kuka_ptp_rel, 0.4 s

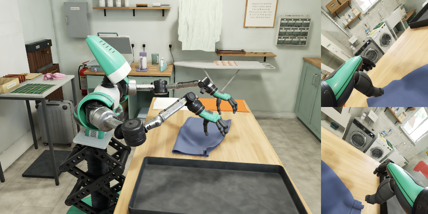R joints 100 47 -75 96 48 -79 60, 660 -207 272, 20 -5 -98, 96 -19 20, 71, tips 15 4 124, 21 90 125, 4 90 126, -12 90 122, -28 90 109. L joints 94 23 -64 62 59 -55 16, 761 79 270, 27 -10 -96, -89 36 -29, 71, tips 15 -4 125, 21 -90 125, 4 -89 125, -12 -90 122, -28 -92 108. Torso joints 185. Base. Camera 478 -1419 879, -7 93 -37, 100 8 0

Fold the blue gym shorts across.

R: PTP_REL {A1 -0.53, A2 12.74, A3 4.91, A4 11.23, A5 9.37, A6 -0.74, A7 -6.62}
L: PTP_REL {A1 -0.87, A2 8.54, A3 2.04, A4 16.11, A5 1.70, A6 -8.45, A7 4.67}
L: GRIP(70.9)
